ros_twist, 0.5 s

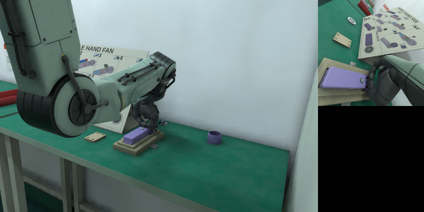R 577 125 34, 23 -14 -96, 43 90 -3, 0, tips 23 46 125, 29 63 126, 8 53 80, -13 50 71. Camera -90 -336 368, 80 51 -30, 55 -83 5

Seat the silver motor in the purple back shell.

twist: {linear: {x: 0.000, y: -0.001, z: 0.000}, angular: {x: 0.00, y: 0.00, z: 0.00}}
gripper: {position: 0.000}
thumb: {thumb_x: 0.000, thumb_y: 0.006, thumb_z: -0.002}
index: {index_x: -0.001, index_y: -0.004, index_z: -0.002}
middle: {middle_x: 0.000, middle_y: 0.000, middle_z: -0.002}
ring: {ring_x: 0.000, ring_y: 0.001, ring_z: -0.003}
